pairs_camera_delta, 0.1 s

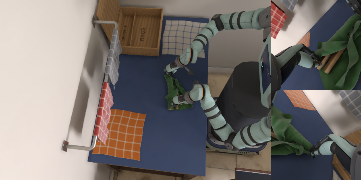R 203 -91 1450, 9 38 92, -99 9 7, 0, tips 12 33 106, 20 41 105, 2 43 107. L 227 77 1395, 1 39 92, 99 -10 3, 0, tips 12 -32 105, 19 -41 105, 3 -39 106. Base. Camera 1364, -9 -38 -92

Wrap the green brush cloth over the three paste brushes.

R: position x=+0 y=+0 z=+0 thumb thumb_x=+2 thumb_y=+19 thumb_z=-6 index index_x=-3 index_y=-9 index_z=-4 middle middle_x=+1 middle_y=-7 middle_z=-3 | L: position x=+0 y=+0 z=+0 thumb thumb_x=+1 thumb_y=-8 thumb_z=-3 index index_x=-1 index_y=+4 index_z=-2 middle middle_x=+1 middle_y=+3 middle_z=-2 | base forward=+0 left=+0 turn_left=+0.0
